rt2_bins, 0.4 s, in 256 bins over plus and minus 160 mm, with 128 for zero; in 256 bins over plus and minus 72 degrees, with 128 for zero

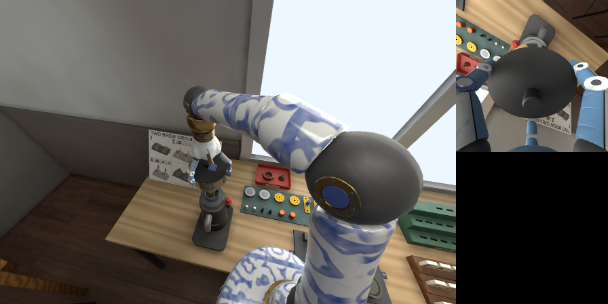R 354 318 393, 1 0 -100, -1 100 0, 121, tips 0 -69 147, 59 34 147, -60 34 147. Base. Camera 19 170 845, 68 16 -71, 23 -97 0

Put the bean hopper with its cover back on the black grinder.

0 122 125 125 128 128 128 64 128 128 128 128 128 128 128 128 128 128 128 128
